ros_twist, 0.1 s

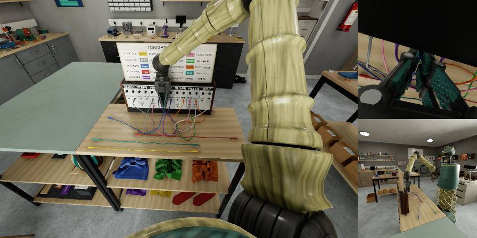R 759 -425 123, 1 0 -100, -64 -77 -1, 8. Base. Head -37 40. Camera 118 -52 622, 61 -46 -65, -60 -80 0

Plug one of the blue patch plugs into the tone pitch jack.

twist: {linear: {x: 0.028, y: -0.026, z: 0.003}, angular: {x: 0.00, y: 0.00, z: 0.00}}
gripper: {position: 0.000}
cmd_vel: {linear: {x: 0.000, y: 0.000}, angular: {z: 0.00}}
head: {pan: 0.00, tilt: 0.00}
